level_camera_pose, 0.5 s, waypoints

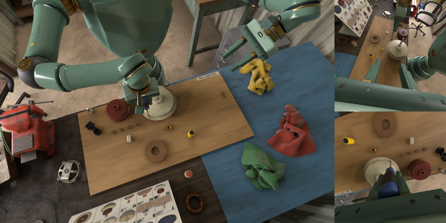R -84 575 271, 0 100 0, -96 0 -30, 29. L 207 441 359, -67 70 -23, -33 0 95, 45. Base. Camera 801, 0 93 38, 100 0 0
R479644318500600500404500470029 L552610340433570477467500595045 B500500500

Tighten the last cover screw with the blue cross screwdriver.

R480644319501600499494499400019 L552610340433570477467500594045
